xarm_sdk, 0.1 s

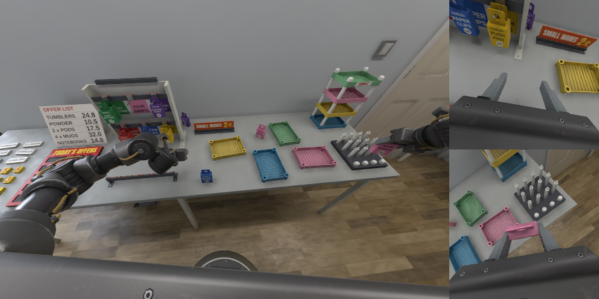R 560 -603 270, 56 -15 -82, -26 -97 -1, 53. L 582 258 132, 74 10 -67, 13 -99 0, 69. Base. Camera 127 5 691, 65 4 -76, 6 -100 0
right.set_servo_cartesian([559.5, -603.4, 270.1, -179.6, -35.2, -15.3])
right.set_gripper_position(412)
left.set_servo_cartesian([581.6, 258.1, 131.5, -179.8, -48.2, 7.1])
left.set_gripper_position(535)
base.move(0.0, 0.0, 0.0)

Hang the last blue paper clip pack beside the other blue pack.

right.set_servo_cartesian([559.9, -603.9, 269.6, -179.6, -35.2, -15.3])
right.set_gripper_position(395)
left.set_servo_cartesian([570.6, 236.9, 132.7, -180.0, -46.4, 7.0])
base.move(-0.1, 0.0, 0.0)
